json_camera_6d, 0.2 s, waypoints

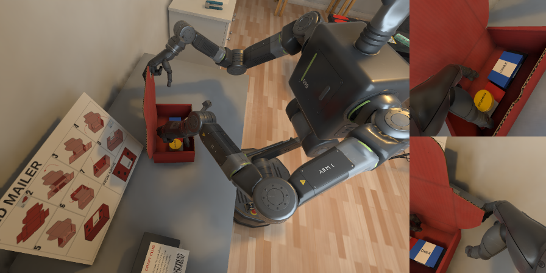R -189 -218 844, -5 88 47, -99 2 -13, 62, tips 15 8 124, 24 85 125, 7 86 125, -10 40 66, -22 39 59. L -120 11 816, -11 55 83, 92 37 -13, 96, tips 15 9 124, 24 -102 126, 6 -102 125, -10 -40 66, -22 -39 59. Base. Camera 1503, 10 -55 -83
{"right": {"position": [-0.189, -0.218, 0.844], "rotation": [0.127, 0.476, -0.870, -0.991, 0.018, -0.134], "gripper": 0.062, "thumb": [0.015, 0.008, 0.124], "index": [0.024, 0.085, 0.125], "middle": [0.007, 0.086, 0.125], "ring": [-0.010, 0.040, 0.066], "little": [-0.022, 0.039, 0.059]}, "left": {"position": [-0.120, 0.011, 0.816], "rotation": [0.382, -0.747, 0.545, 0.918, 0.375, -0.130], "gripper": 0.096, "thumb": [0.015, 0.009, 0.124], "index": [0.024, -0.102, 0.126], "middle": [0.006, -0.102, 0.125], "ring": [-0.010, -0.040, 0.066], "little": [-0.022, -0.039, 0.059]}, "base": [0.000, 0.000, 0.000]}

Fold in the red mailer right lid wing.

{"right": {"position": [-0.180, -0.219, 0.847], "rotation": [0.127, 0.476, -0.870, -0.991, 0.018, -0.134], "gripper": 0.062, "thumb": [0.015, 0.008, 0.125], "index": [0.024, 0.085, 0.125], "middle": [0.007, 0.086, 0.125], "ring": [-0.009, 0.040, 0.066], "little": [-0.021, 0.039, 0.059]}, "left": {"position": [-0.123, 0.029, 0.841], "rotation": [0.389, -0.744, 0.544, 0.915, 0.380, -0.136], "gripper": 0.095, "thumb": [0.015, 0.009, 0.124], "index": [0.024, -0.102, 0.126], "middle": [0.006, -0.103, 0.125], "ring": [-0.010, -0.040, 0.066], "little": [-0.021, -0.039, 0.058]}, "base": [0.000, 0.000, 0.000]}
